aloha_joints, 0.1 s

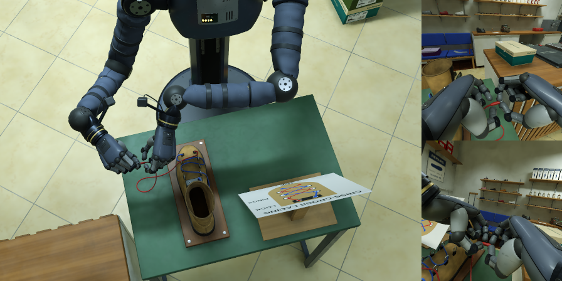R joints 5 19 28 109 82 -69 -24, 518 -291 168, 39 66 -64, 78 13 62, 0, tips 17 37 107, 19 53 109, 7 45 65, -10 42 58, -22 41 52. L joints 70 -9 -87 85 16 -70 119, 512 -278 164, 18 -62 -77, -98 -12 -14, 5, tips 18 -32 107, 18 -62 108, 7 -44 74, -10 -40 66, -21 -39 59. Torso joints 703. Base. Camera 1085 -153 1589, -40 5 -92, 14 99 -1
[1.214, -0.165, -1.514, 1.486, 0.273, -1.229, 2.077, 0.06, 0.018, -0.032, 0.107, 0.018, -0.062, 0.108, 0.007, -0.044, 0.074, -0.010, -0.040, 0.066, -0.021, -0.039, 0.059, 0.081, 0.327, 0.481, 1.908, 1.437, -1.196, -0.416, 0.00, 0.017, 0.037, 0.107, 0.019, 0.053, 0.109, 0.007, 0.045, 0.065, -0.010, 0.042, 0.058, -0.022, 0.041, 0.052, 0.703, 0.000, 0.000, 0.000]

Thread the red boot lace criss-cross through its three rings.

[1.214, -0.163, -1.514, 1.487, 0.272, -1.229, 2.077, 0.02, 0.018, -0.036, 0.107, 0.018, -0.058, 0.108, 0.007, -0.044, 0.074, -0.010, -0.041, 0.065, -0.021, -0.039, 0.060, 0.081, 0.327, 0.481, 1.908, 1.436, -1.196, -0.415, 0.00, 0.018, 0.042, 0.104, 0.020, 0.049, 0.105, 0.007, 0.045, 0.065, -0.011, 0.043, 0.058, -0.021, 0.041, 0.052, 0.703, 0.000, 0.000, 0.000]
